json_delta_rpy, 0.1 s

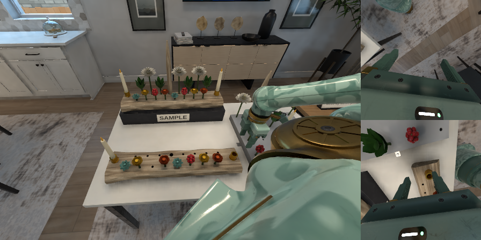R 183 -507 137, 0 1 -100, -77 64 0, 56. L 326 424 309, 0 0 -100, 0 100 0, 110. Base. Head -43 44. Camera 106 -56 605, 52 -49 -70, -68 -73 0

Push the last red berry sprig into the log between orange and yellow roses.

{"right": {"position": {"x": -14.4, "y": -17.7, "z": -5.0}}}
